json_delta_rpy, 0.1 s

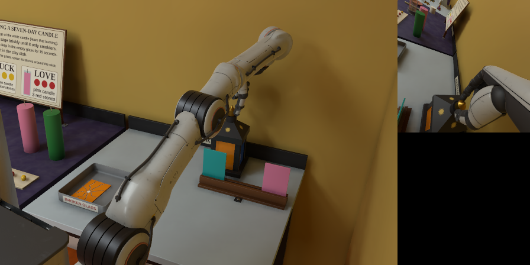R 788 101 1098, -1 1 -100, 34 94 0, 11, tips 21 44 177, 23 91 178, 8 62 106, -14 57 94, -30 56 85. Base. Camera -410 -451 1667, 77 44 -45, 51 -86 4

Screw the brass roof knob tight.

{"arm": {"position": {"x": -0.3, "y": -0.3, "z": 0.3}, "rotation": {"roll": 0.0, "pitch": 0.0, "yaw": -0.5}, "grip": 0.06, "thumb": {"thumb_x": 0.0, "thumb_y": -4.7, "thumb_z": -0.1}, "index": {"index_x": 0.3, "index_y": -2.7, "index_z": 0.0}}}
